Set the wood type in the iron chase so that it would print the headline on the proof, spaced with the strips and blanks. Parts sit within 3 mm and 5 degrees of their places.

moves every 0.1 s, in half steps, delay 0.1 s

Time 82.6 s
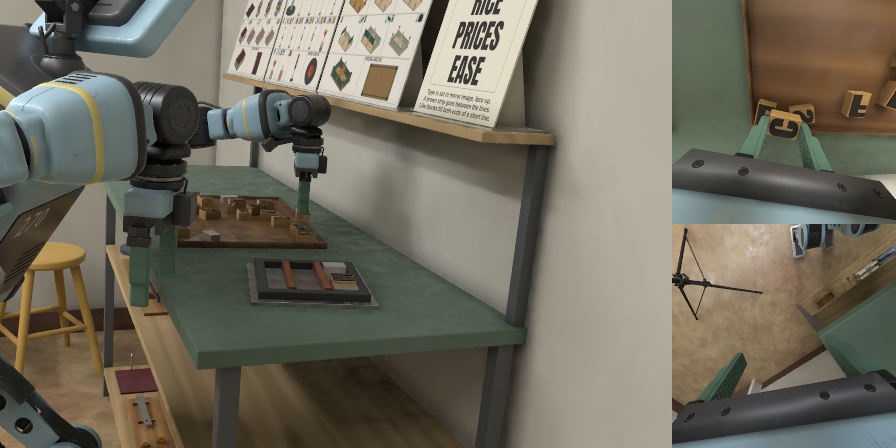C513 R451580475500600500503500600110e406537413 L490589655500600500497500600041e422552690

L533500375499570498500e577504443
L533500375499570498500e576500435
L534500377500568500500e574498429
L534502377500568500500
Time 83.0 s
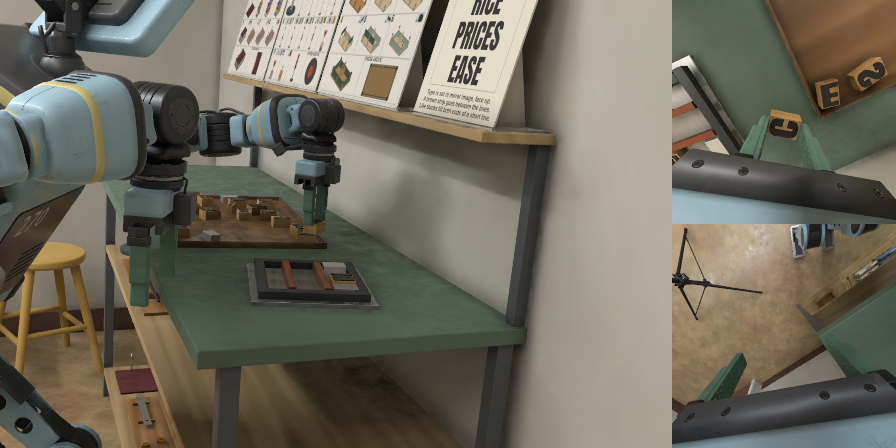C513 R451580475500600500503500600110e406537413 L498589628500600500548500588041e439553677

L536500376500568500500
L534500374500568500500
L533504378499568498500
L530508388499564498500
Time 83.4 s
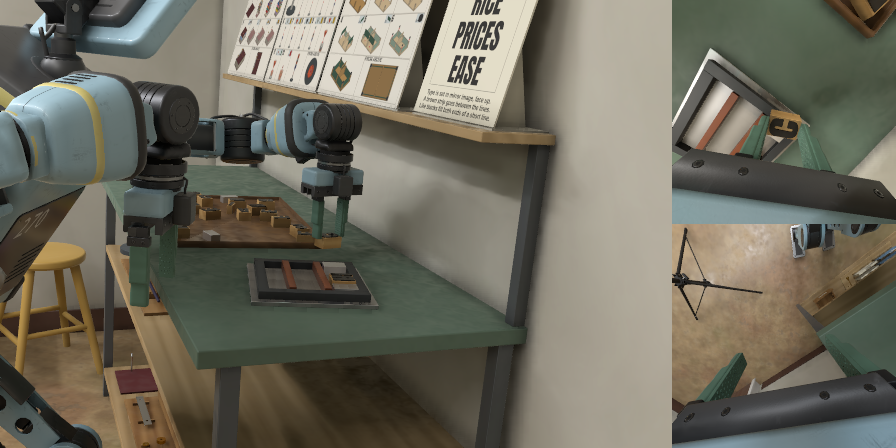C513 R451580475500600500503500600110e406538413 L506589601500600500585500552041e454553658

L527512400500556500500e533492414
L520514430500538500500
L511512460499522498500
L503510485499510498500
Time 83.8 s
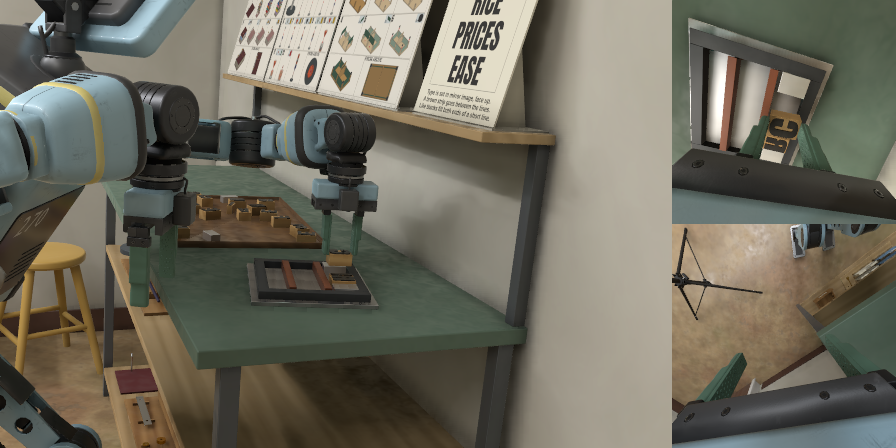C513 R451580475500600500503500600110e406537413 L511592582500600501598500519041e462552640

L500504497
hold
hold
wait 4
L498502501
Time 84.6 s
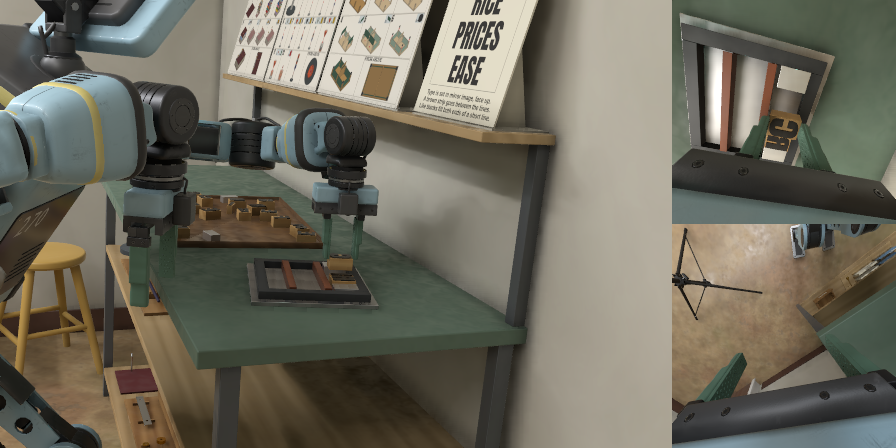C513 R451580475500600500503500600110e406537413 L511593581500600500599500516041e462553638

L497504500500502500500
L497508500
L500510500
L501510502
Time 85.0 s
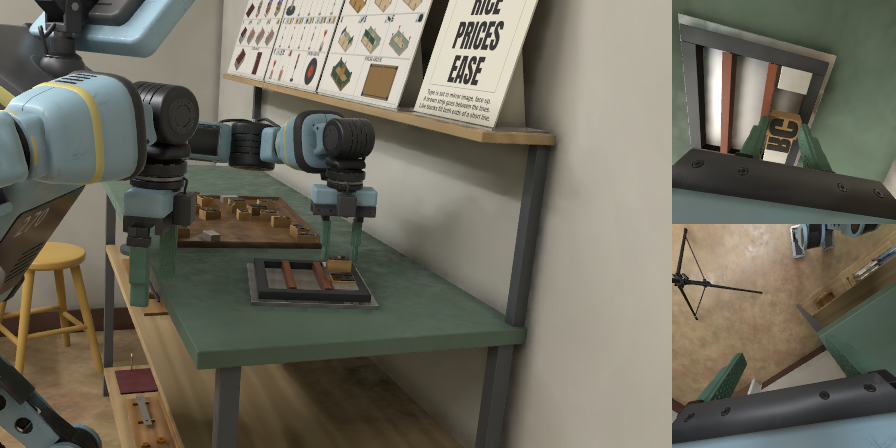C513 R451580475500600500503500600110e406537413 L511594581500600500599500515041e462553638

L500510500
L500510500
L500508500
L502508499
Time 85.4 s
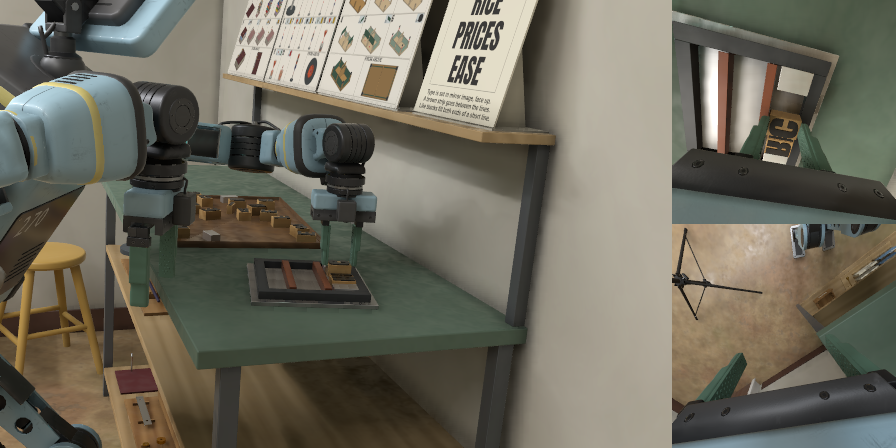C513 R451580475500600500503500600110e406537413 L511596581500600500599500515041e462555639

L503508497
L503508497
L500506497
L500506497
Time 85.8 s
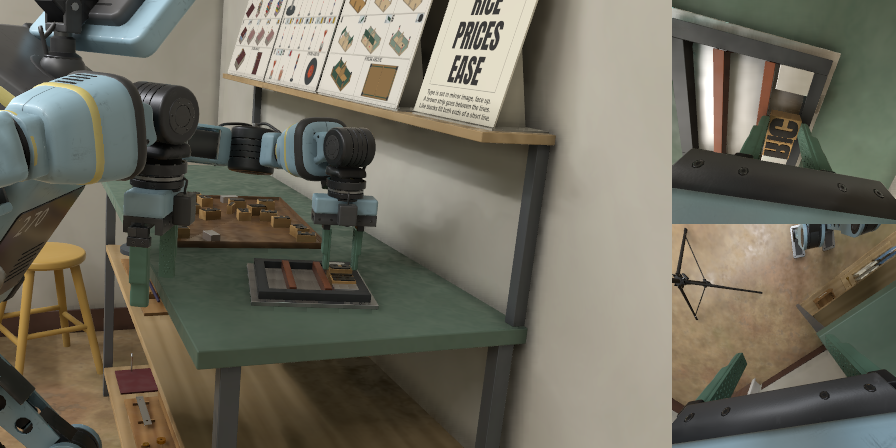C513 R451580475500600500503500600110e406537413 L511598581500600500599500515041e462555638

L502508499
L502510499
L502508499
hold
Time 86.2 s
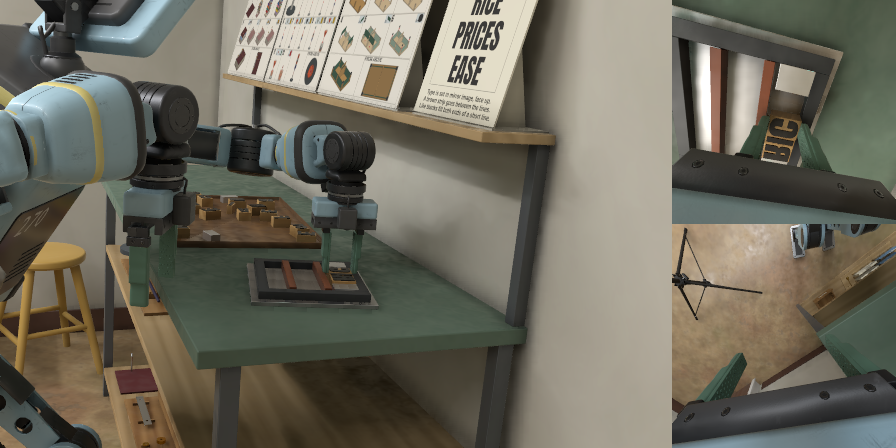C513 R451580475500600500503500600110e406537413 L511599581500600500599500515041e462556638

hold
hold
L502502499500500500510
L500500500500500500504
hold
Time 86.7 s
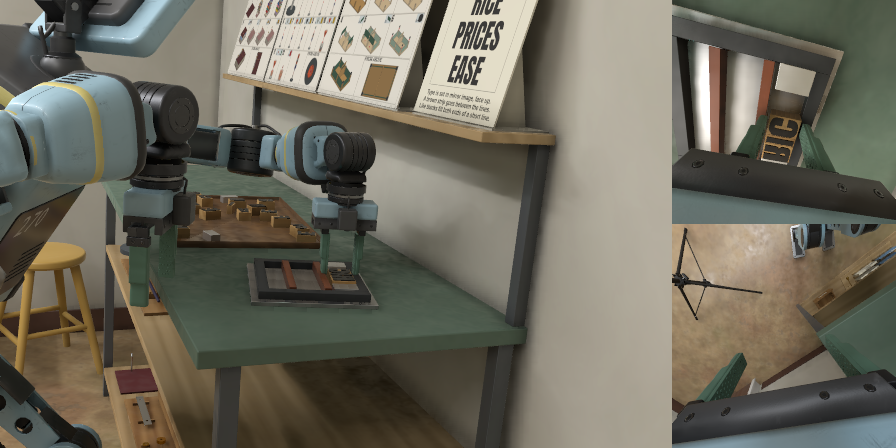C513 R451580475500600500503500600110e406537413 L511599580500600500599500515050e462556638

hold
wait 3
L500492500
L500480503500500500507
L495466517
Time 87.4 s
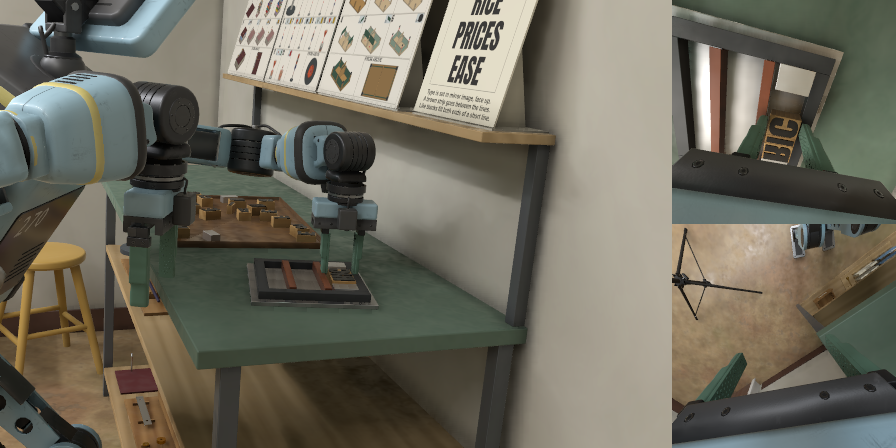C513 R451580475500600500503500600110e406537413 L511599581500600500599500515045e462556638

L491460536
L483470568500502500500
L476488594500504500500e467494586
L471498614500504500500
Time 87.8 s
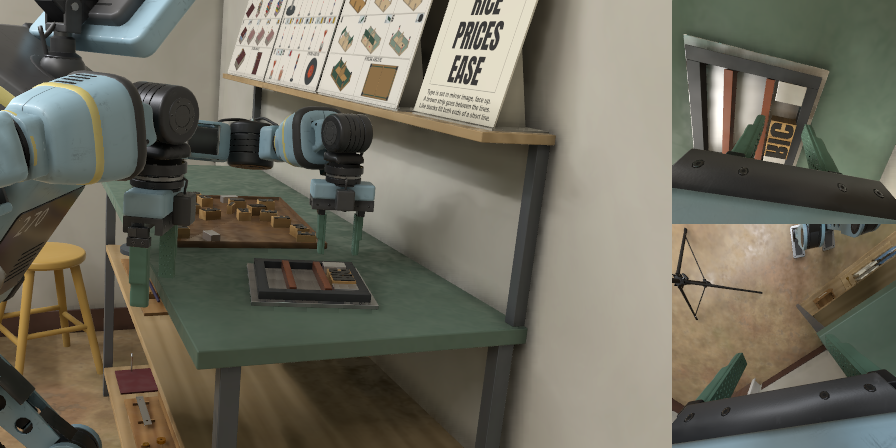C513 R451580475500600500503500600110e406537413 L509591589500600500599500515052e460553645

L470498622500504500500
L469500623501504502500
L469500623501504502500
L469504623501506502500e429498581
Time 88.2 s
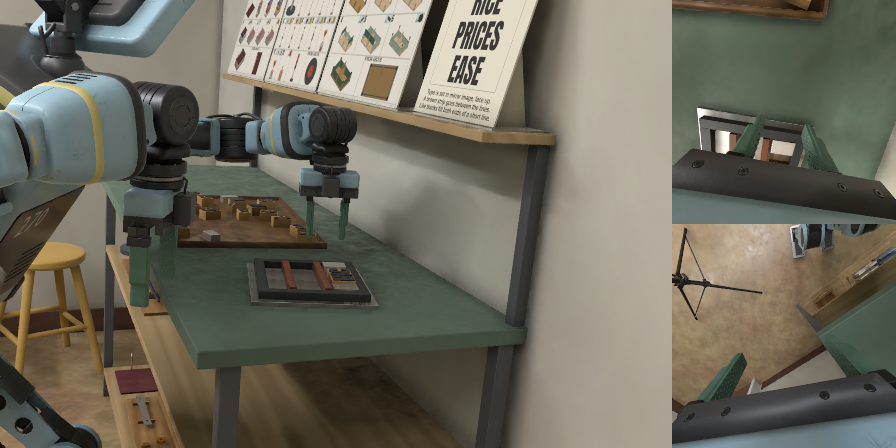C513 R451580475500600500503500600110e406537413 L502591614501600500599499512052e449554666

L469506623e427492575
L471510614500504500500
L474514598500504500500
L483514568
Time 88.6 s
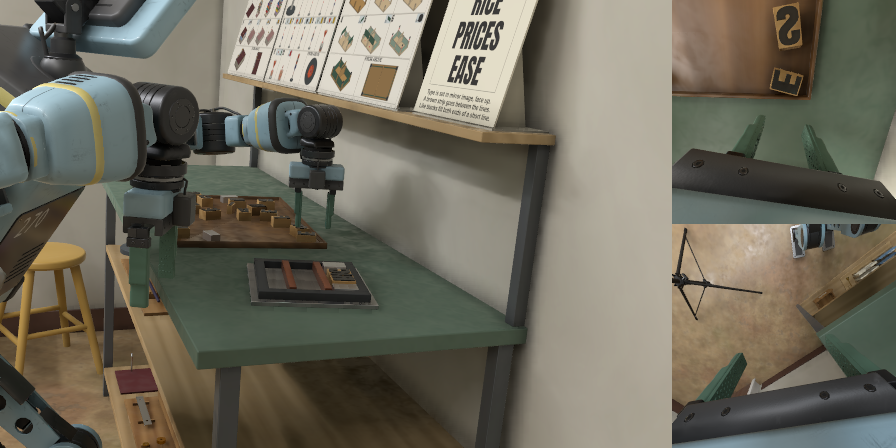C513 R451580475500600500503500600110e406538413 L495593641501600500600499508052e433553683

L490516539
L497510515
L499506506
hold
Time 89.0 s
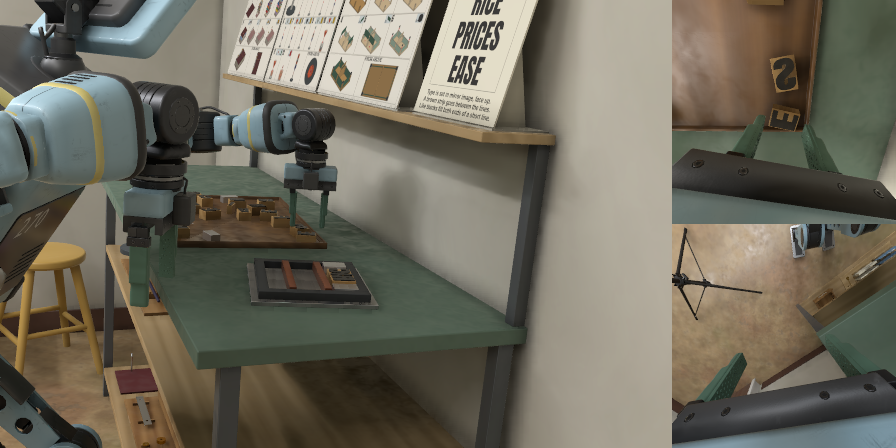C513 R451580475500600500503500600110e406538413 L493595651501600500600499507052e426554687

hold
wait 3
L500502500500502500500
L500508500
L500516500500502500500
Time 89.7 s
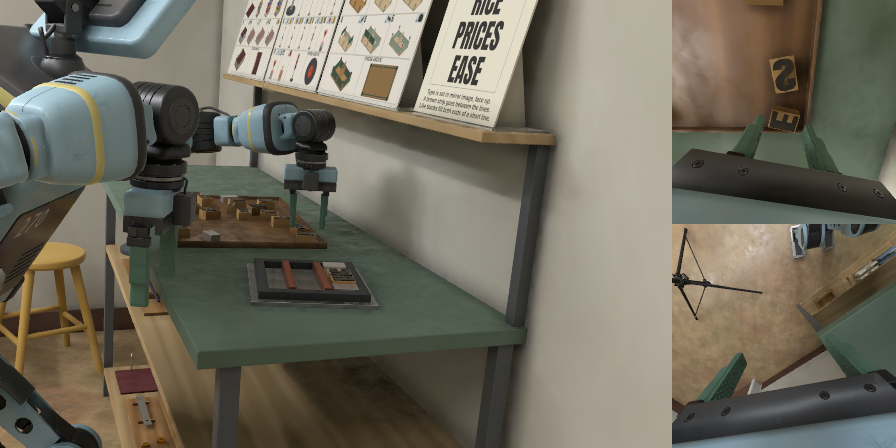C513 R451580475500600500503500600110e406538413 L493596651501600500600499507052e426554687

L500520500
L500516500
L500508500
L500504500
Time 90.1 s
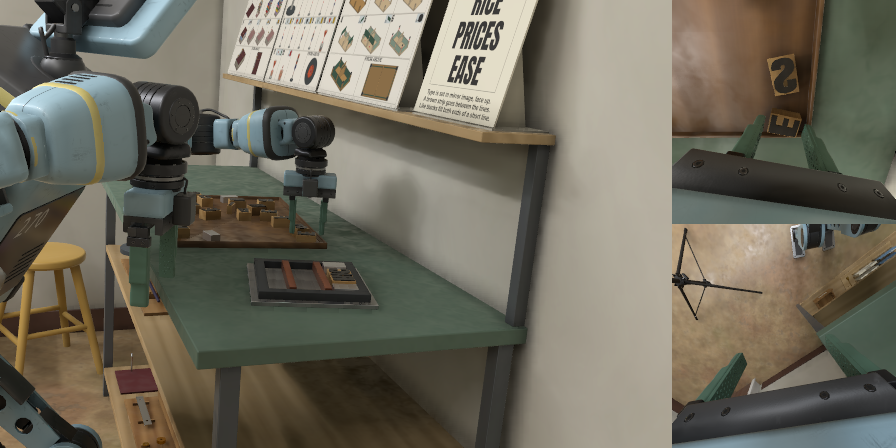C513 R451580475500600500503500600110e406538413 L493599651500600500600499506052e426555687

hold
hold
hold
L500500500500500500460
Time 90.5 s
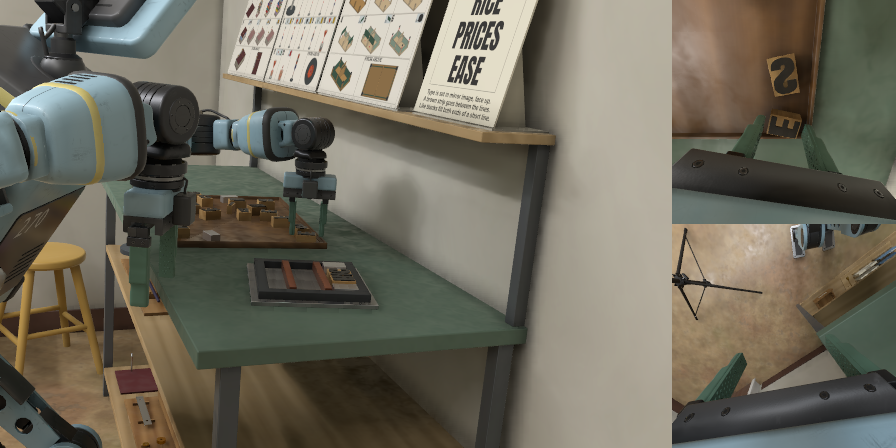C513 R451580475500600500503500600110e406538413 L493600651501600500600499506052e426555687

L500500500500500500460
L500500500500500500460
L500500500500500500490
L500500500500500500490
L500500500500500500490
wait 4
L500490500
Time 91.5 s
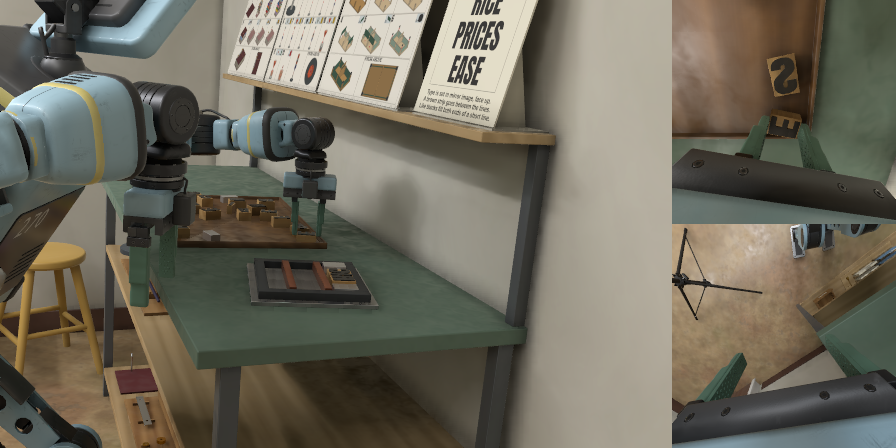C513 R451580475500600500503500600110e406538413 L493600651501600500600499506041e426555687

L500478500
L500460497
L502448490
L509456467500498500500
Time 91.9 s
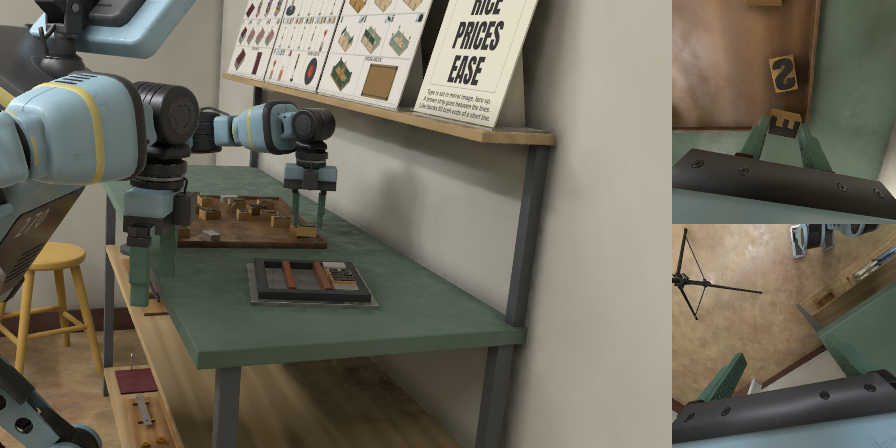C513 R451580475500600500503500600110e406538413 L493594650501600500600499506041e427554687

L516474441e543488470
L523490411501496502500e557494456
L530498391500494500500e567498443
L533502378500494500500
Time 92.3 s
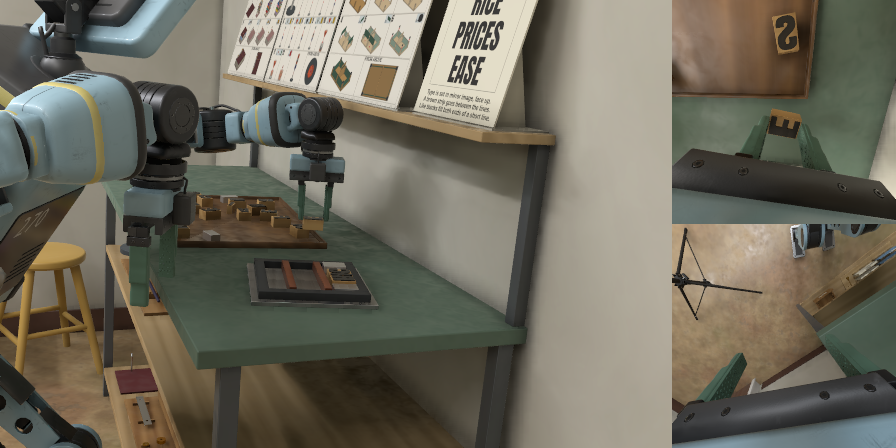C513 R451580475500600500503500600110e406538413 L497589635500600501600500508041e435552681

L533500375499494498500
L533502375499494498500
L533504375499494498500
L530508385500494500500
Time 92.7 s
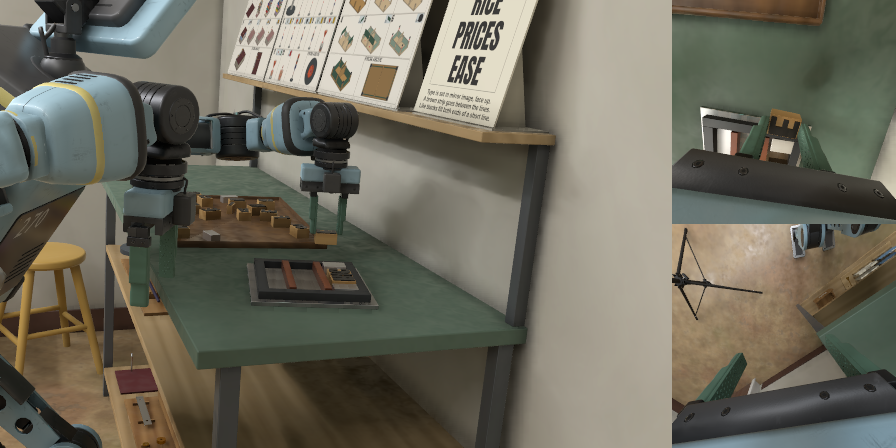C513 R451580475500600500503500600110e406538413 L504589608500600500599500513041e451553664

L525512400
L519514431499498498500e524498444
L511514460499498498500
L505508483
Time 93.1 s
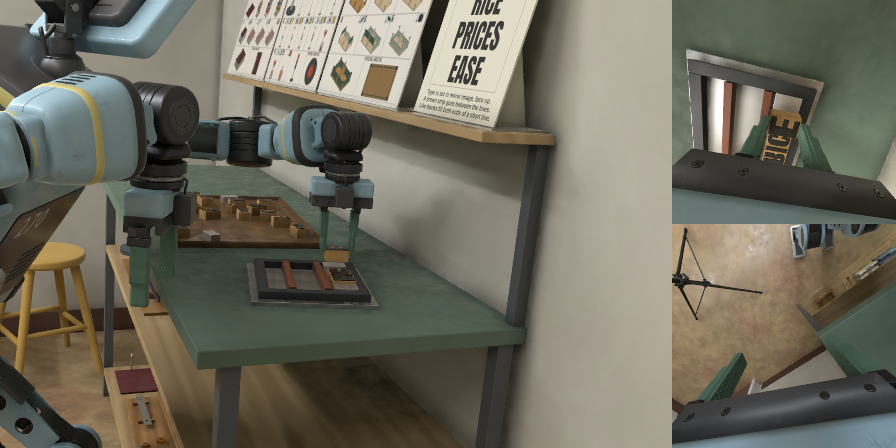C513 R451580475500600500503500600110e406538413 L510592590500600501599500516041e460553646

hold
hold
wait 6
L499502498
L496504498
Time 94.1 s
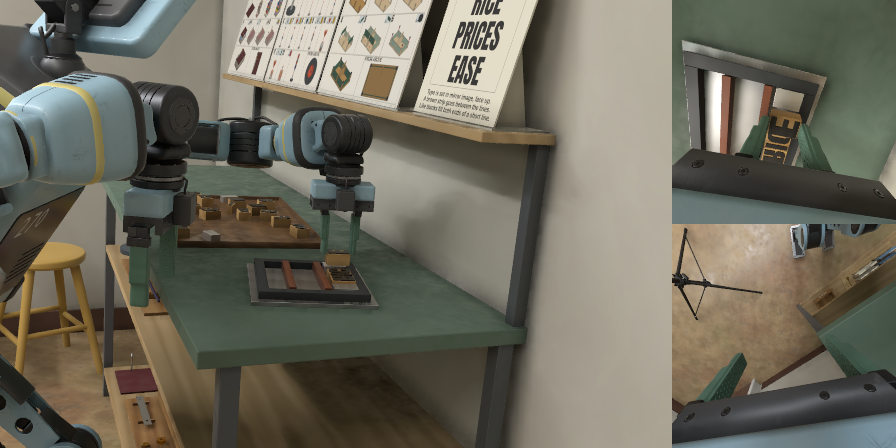C513 R451580475500600500503500600110e406538413 L510592588500600500599500516041e460553645

L496506498
L500508500
L502508499
L501506494
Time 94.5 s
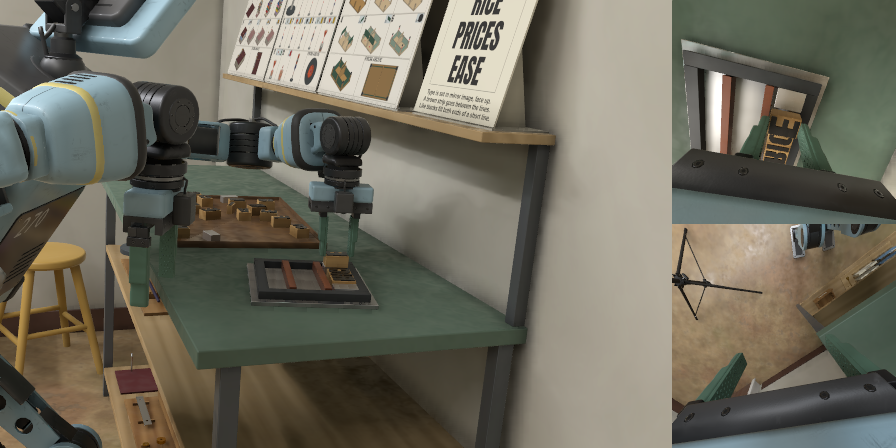C513 R451580475500600500503500600110e406538413 L509594588500600500599499516041e460554645

L501504494500502500500
L500506497
L499508498
L500508500
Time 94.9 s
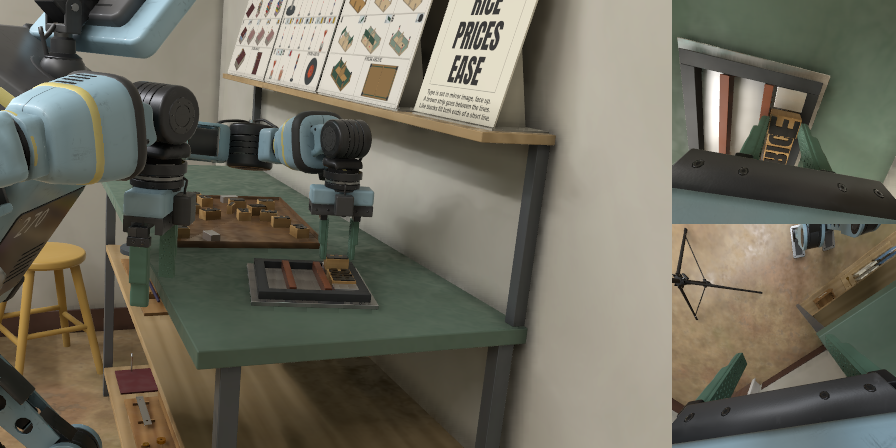C513 R451580475500600500503500600110e406538413 L509595588500600501599500515041e461554644

L500508500
L503510500
L503510500
L504510499
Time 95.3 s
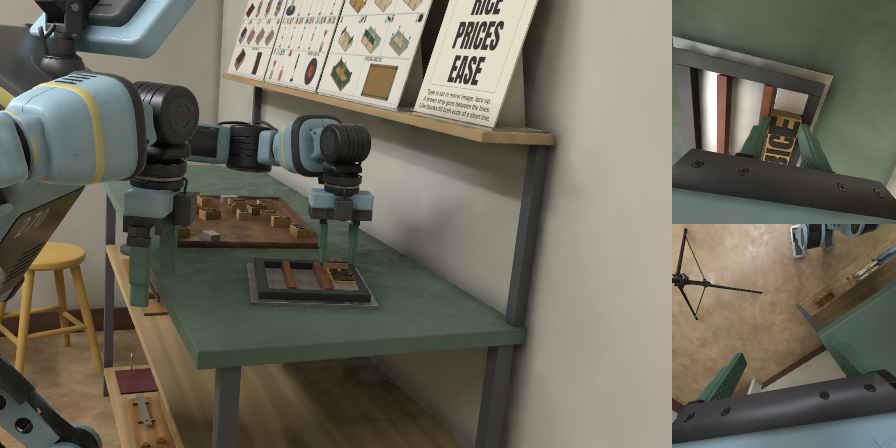C513 R451580475500600500503500600110e406538413 L510597588500600501599500515041e460555644

L503510500
L502510499
L500510500
hold
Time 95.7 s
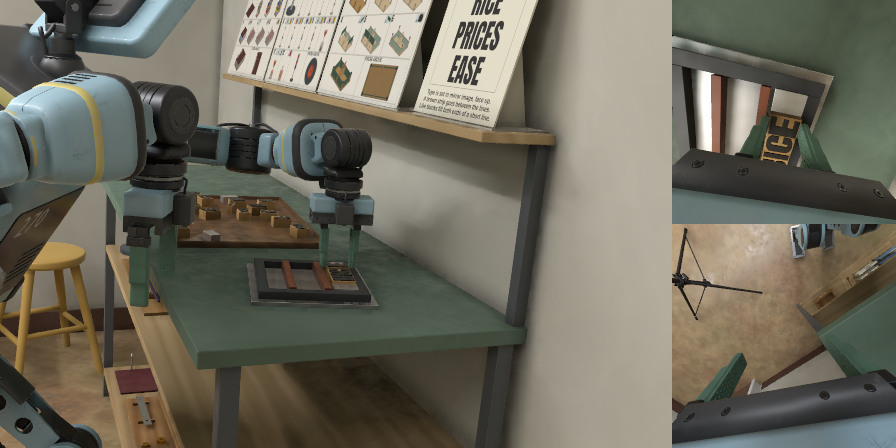C513 R451580475500600500503500600110e406538413 L510599588500600501599500515041e460556644

hold
L500502500498500501510
L500500500498500501504
hold
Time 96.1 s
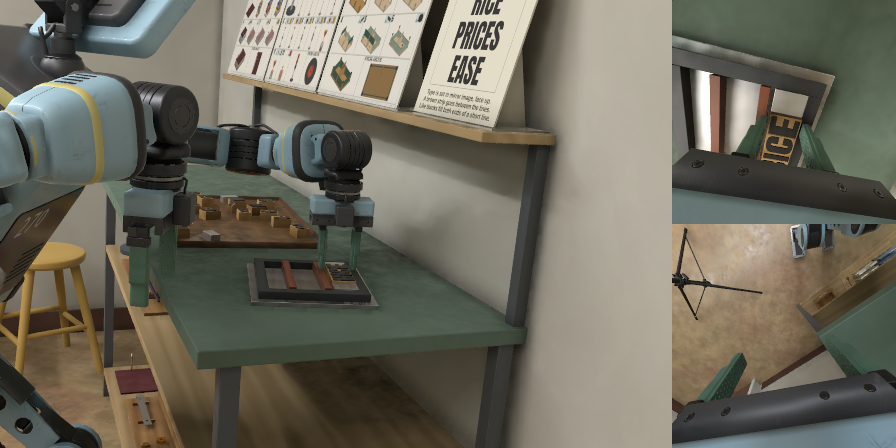C513 R451580475500600500503500600110e406538413 L510599588500600500599500515051e460557644

hold
hold
hold
hold
hold
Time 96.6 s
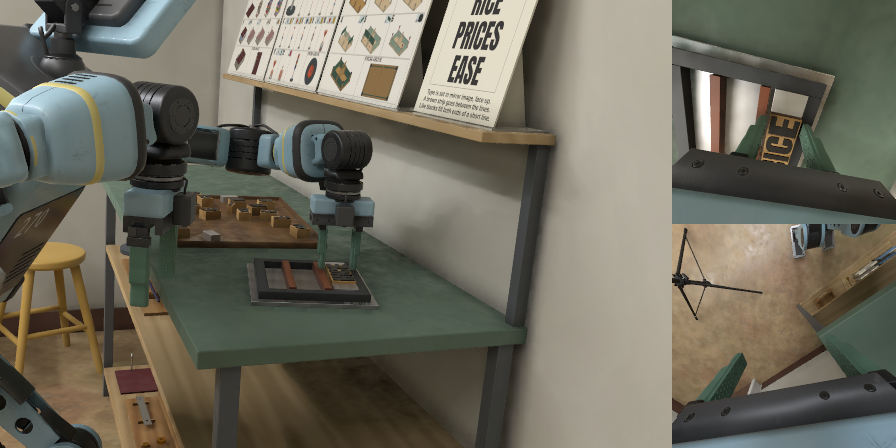C513 R451580475500600500503500600110e406538413 L510599588500600500599500515045e460557644

hold
L500492500
L498480501500500500507
L490466513502498499500
L477460532502496499500
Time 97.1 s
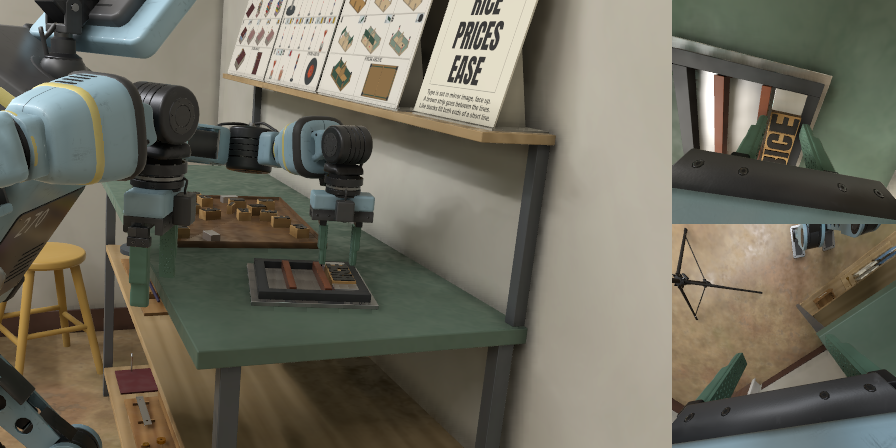C513 R451580475500600500503500600110e406538413 L510596588500600500599500515052e460556644

L456470557500494500500
L438488579498492501500e455498591
L426498596500490500500e440500603
L421500603500488500500e426500606
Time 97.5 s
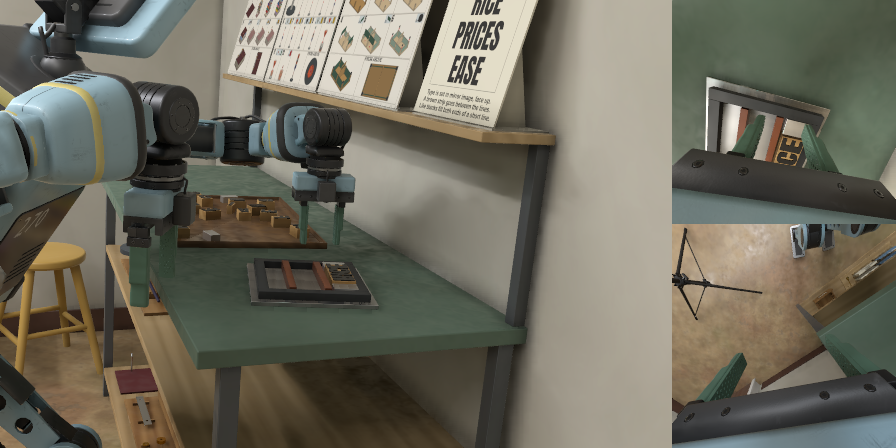C513 R451580475500600500503500600110e406538413 L499591602501600500598499520052e455554657

L420502604500488503500
L418502602500490503500
L418500602501490502500
L418500605501488502500
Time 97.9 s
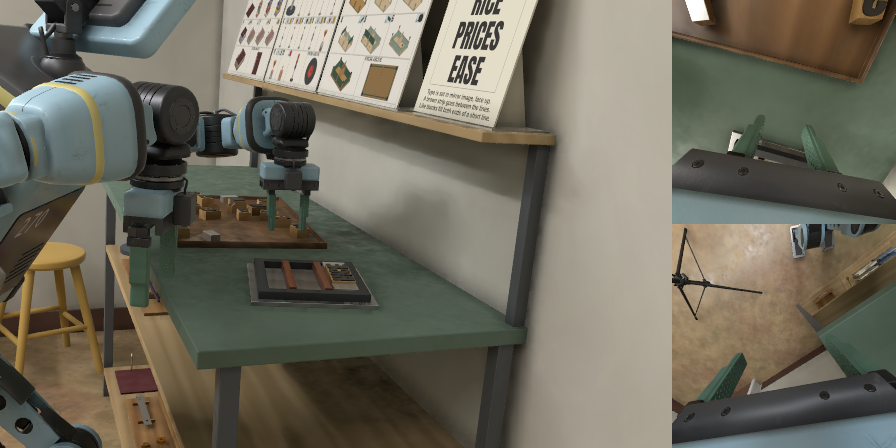C513 R451580475500600500503500600110e406538413 L481591624501600500596499528052e437554679

L420500604501488502500
L420502604500490503500
L418502602500490503500
L418500602500488500500
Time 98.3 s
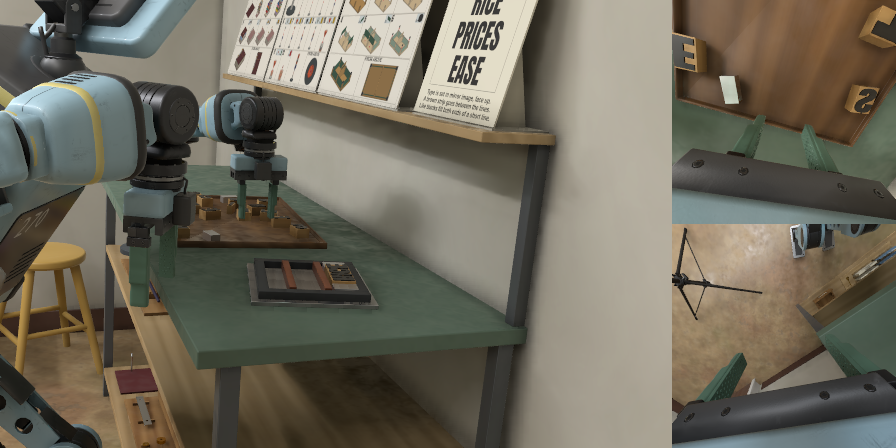C513 R451580475500600500503500600110e406538413 L463591646500600500593500536052e411551695

L418500602501488502500
L420500604501490502500
L421500603501490502500e368470493
L420500601501488502500e371478484
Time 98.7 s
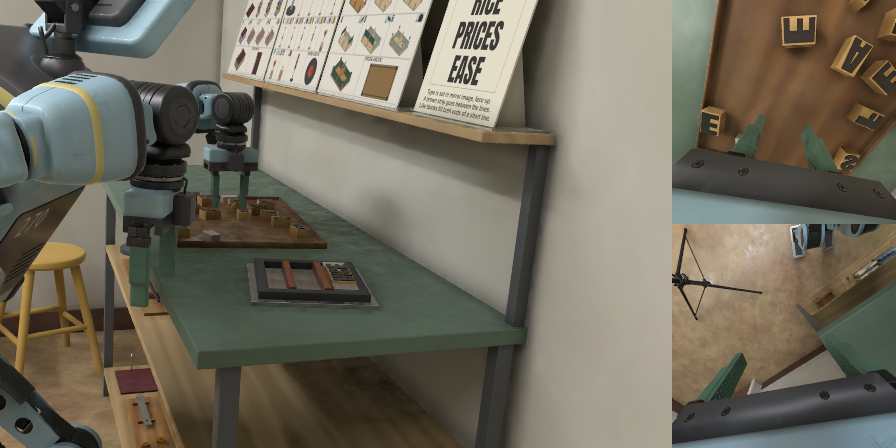C513 R451580475500600500503500600110e406538413 L445591668500600500590500544052e380543700

L420502601500488500500e380480473
L420504601500490500500e398480467
L426508593501490502500e418488469
L436514583501490502500e436492472
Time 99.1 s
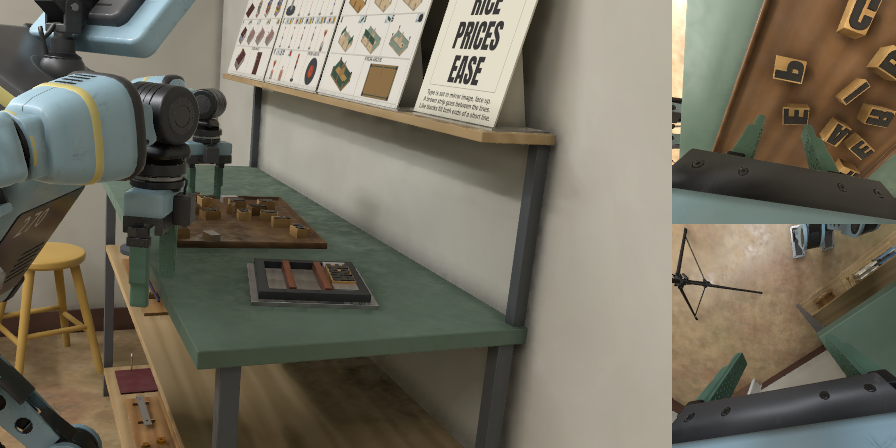C513 R451580475500600500503500600110e406538413 L428592690501600500586500552052e353539695

L455516559e458494480
L474514534500496500500e478500489
L490510516
L498506504501500502500
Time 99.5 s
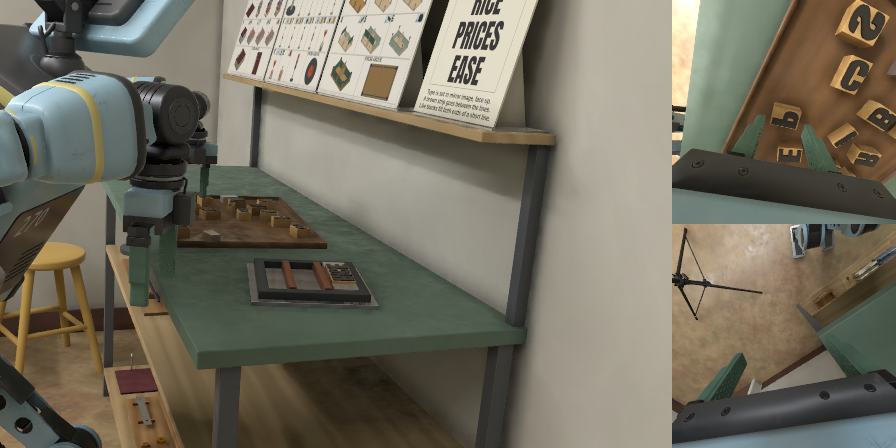C513 R451580475500600500503500600110e406537413 L419595701501600500583500555052e343538690

hold
hold
L500500500
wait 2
L500502500
L501508502
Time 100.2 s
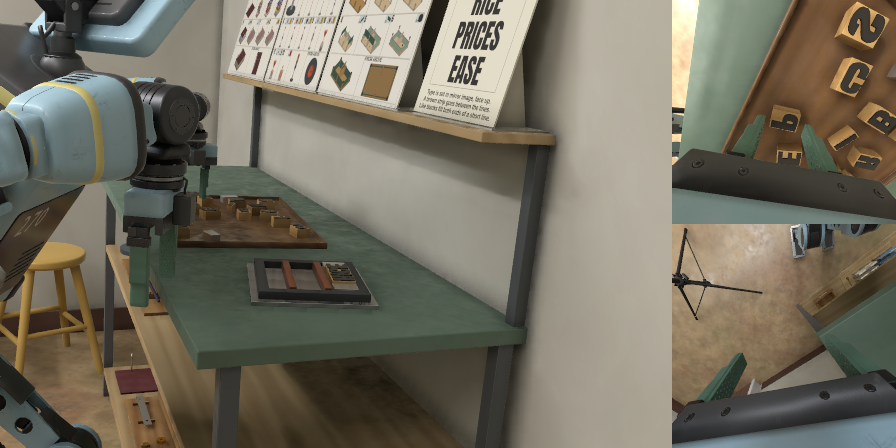C513 R451580475500600500503500600110e406537413 L419596701500600500583500555052e344538690

L501516502
L501520502
L500516500
L498510501
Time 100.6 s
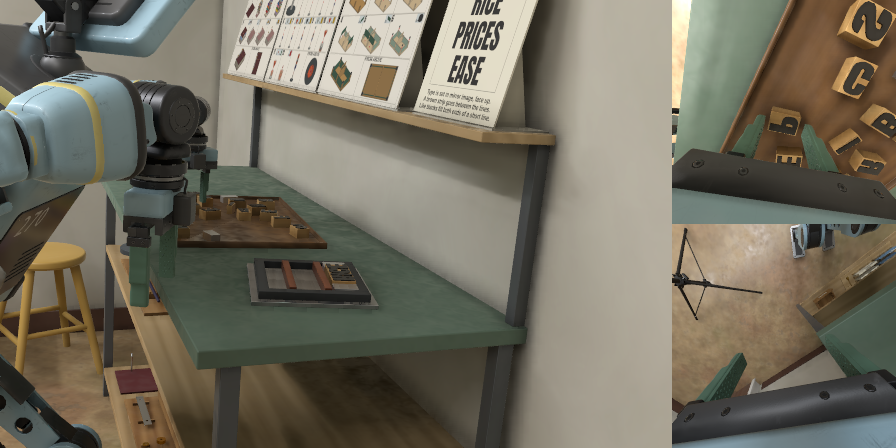C513 R451580475500600500503500600110e406537413 L419599702500600500583500555052e344538691

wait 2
L500500500
hold
L500500500500502500460
L500500500500502500460
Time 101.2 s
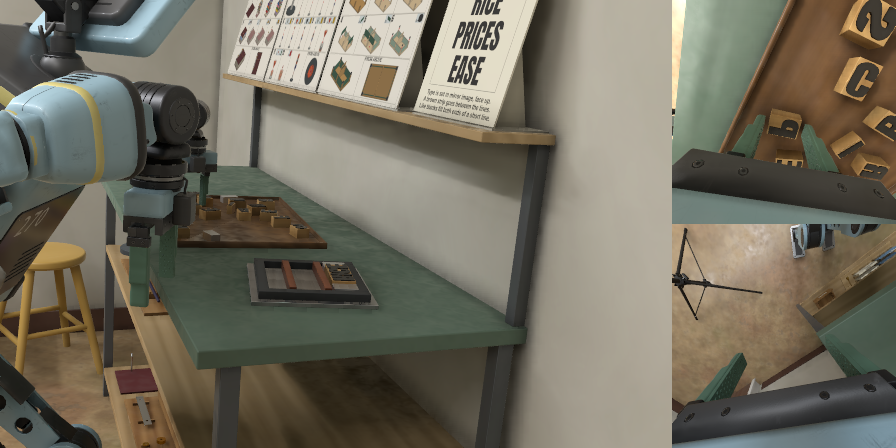C513 R451580475500600500503500600110e406537413 L419600702500600500583500555052e344538691

L500500500500500500460
L500500500500498500490
L500500500500500500490
L500500500500500500490
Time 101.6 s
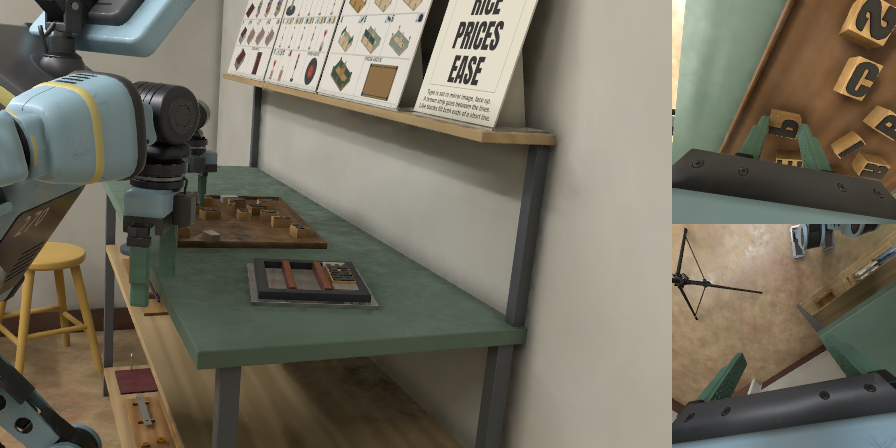C513 R451580475500600500503500600110e406537413 L419600702500600500584500555041e344538691

hold
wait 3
L500492500
L500480500
L500460497
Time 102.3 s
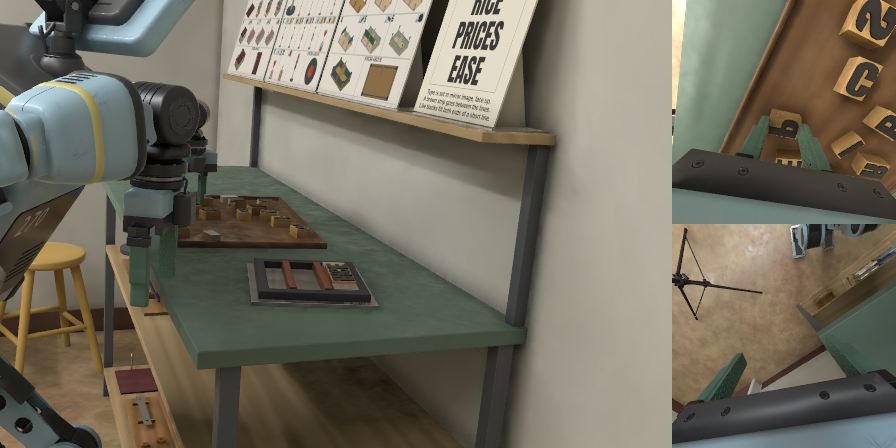C513 R451580475500600500503500600110e406537413 L419599702500600500584500555041e344538690

L504448492e500500500
L516456472500502500500e513506507
L531474449500506500500
L548490422500508500500
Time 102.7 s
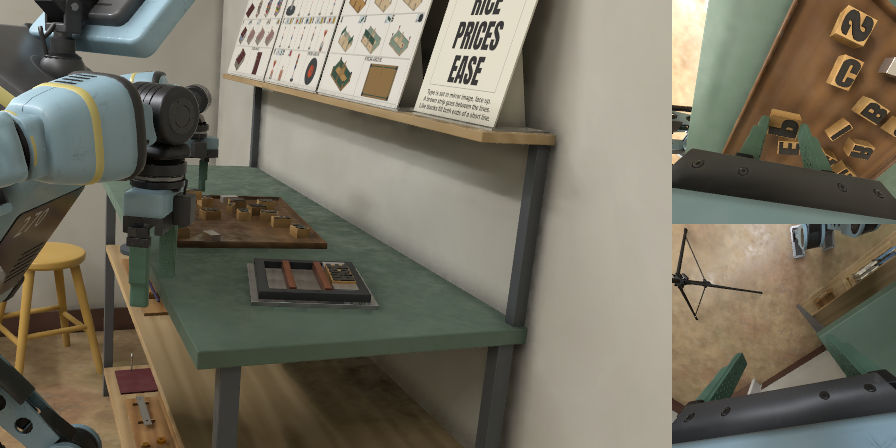C513 R451580475500600500503500600110e406537413 L420590699500600500584500554041e345538691

L559498401500508500500
L562500393499508498500
L563500390499510498500e601524529
L563502387497510500500
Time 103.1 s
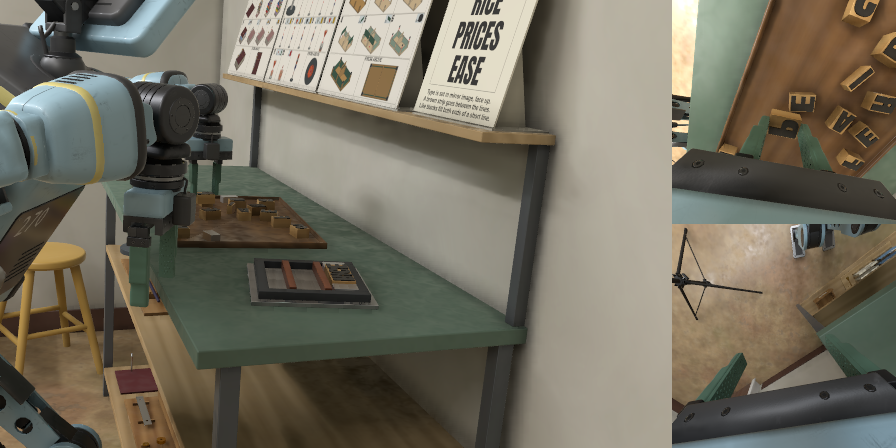C513 R451580475500600500503500600110e406537413 L432589679500600501587499549041e358538696

L566500387497510500500
L564500389500510500500
L564500389500508500500
L564500389499508498500
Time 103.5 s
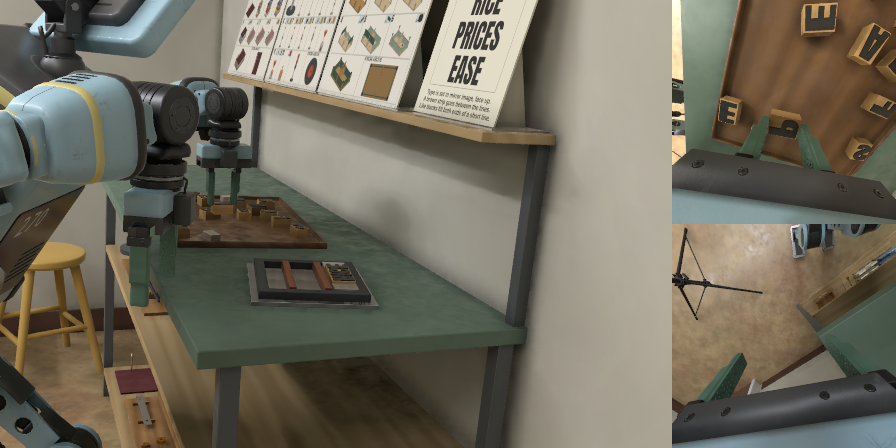C513 R451580475500600500503500600110e406537413 L447589655500600501591500542041e386545700

L563500387499510498500
L563500387499510498500e641526445
L563500387499510498500e631518433
L561500388499510498500e622514419
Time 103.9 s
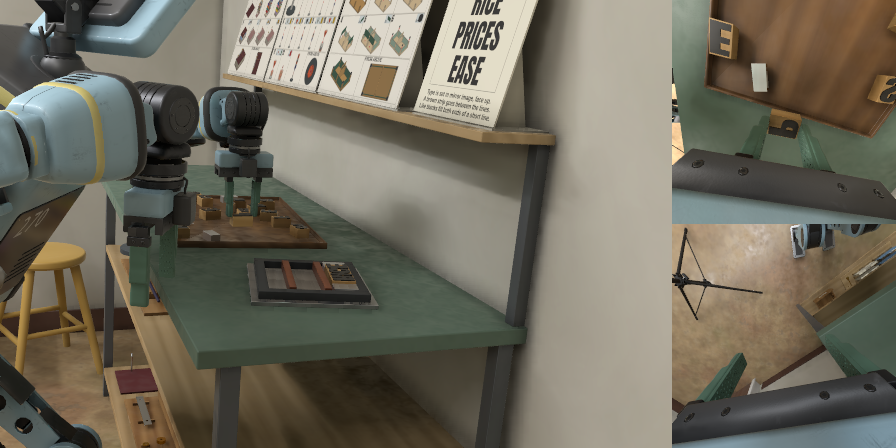C513 R451580475500600500503500600110e406537413 L461589631500600501593500536041e419553692

L562500386497510500500e610496413
L562500386500510500500e599486409
L561500388499510498500e583472409
L560500387499510498500e574474404
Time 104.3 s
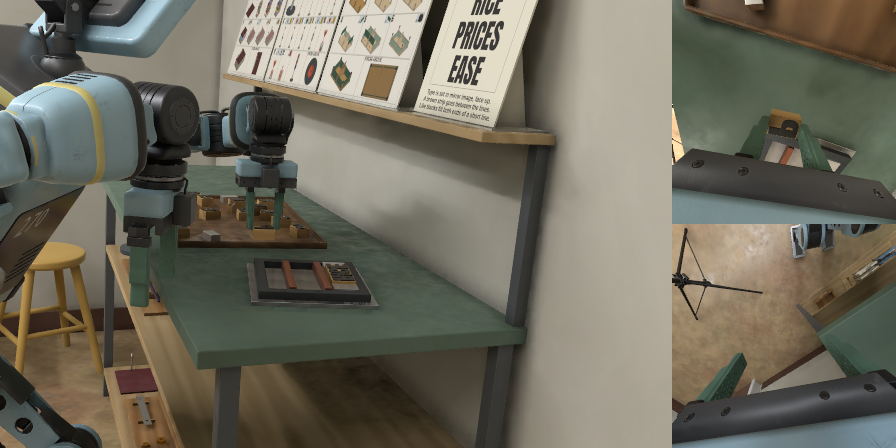C513 R451580475500600500503500600110e406537413 L475589606500600501596500529041e444553673

L561500388499508498500e566486395
L560502387499508498500e557496392
L561504388499510498500e547496390
L555510396500510500500e537498390
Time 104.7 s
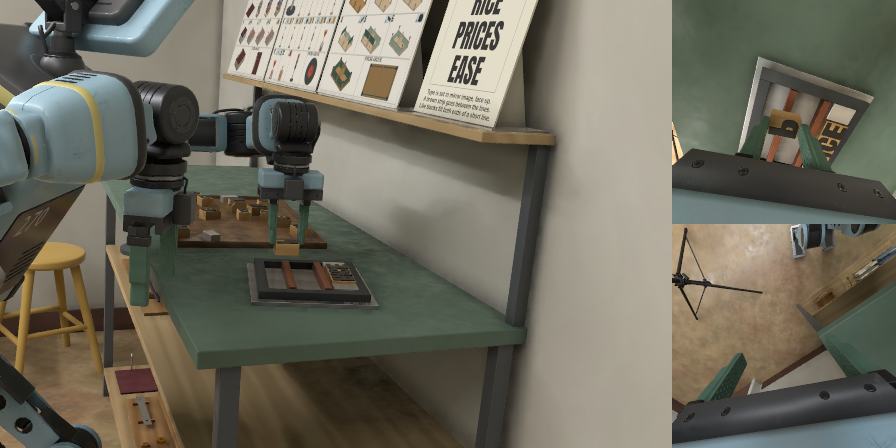C513 R451580475500600500503500600110e406537413 L488589581500600500597500523041e458549650

L549512408499508498500e524498406
L536514437499506498500
L521514465
L510508487
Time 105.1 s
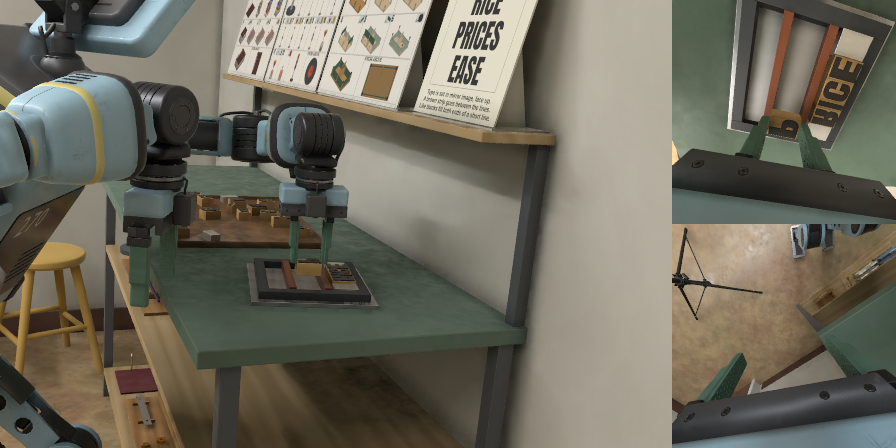C513 R451580475500600500503500600110e406537413 L498591562500600501599500517041e464548629

L505504496
hold
L500502500
hold
hold
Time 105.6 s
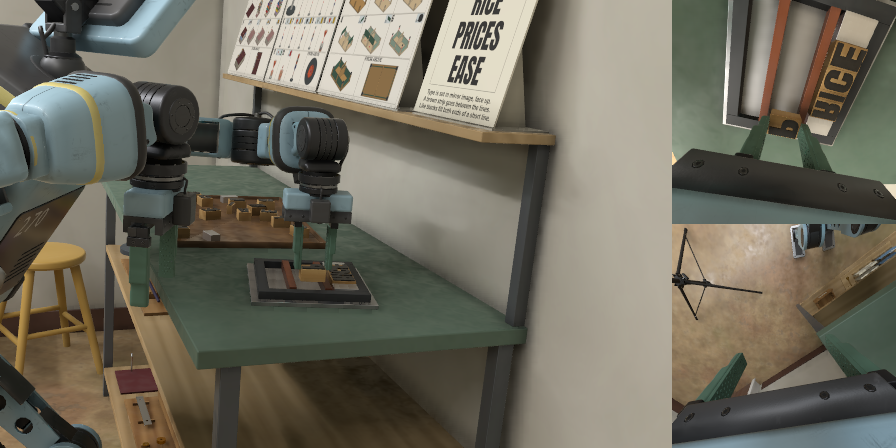C513 R451580475500600500503500600110e406537413 L500592560500600501599500517041e465549627

hold
L498500501500502500500
L496502501
L496504501500502500500
L498508501
